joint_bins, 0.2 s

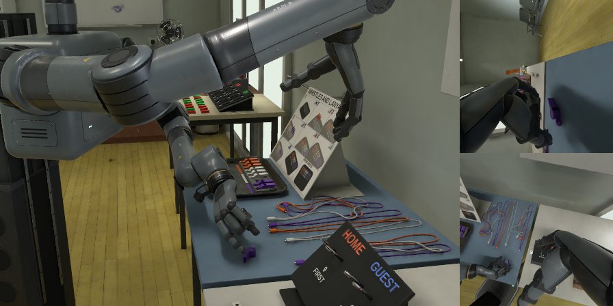R joints 80 49 -44 57 -88 107 -152, 589 -138 385, -62 24 -75, 78 15 -61, 96, tips 17 -13 122, 29 106 123, 6 107 125, -18 107 121. L joints 14 49 -63 121 -1 -23 -18, 455 -3 50, 73 -16 -66, 11 99 -12, 52, tips 17 0 123, 28 -93 125, 6 -44 75, -13 -40 67. Torso joints 657. Base. Camera 597 -975 558, -18 94 -30, 98 18 -1

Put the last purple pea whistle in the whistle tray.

128 128 128 128 128 128 128 255 128 128 128 128 128 128 128 128 128 128 128 128 124 122 128 117 124 135 126 137 128 128 128 128 128 128 128 128 128 128 128 128 128 128 128 128
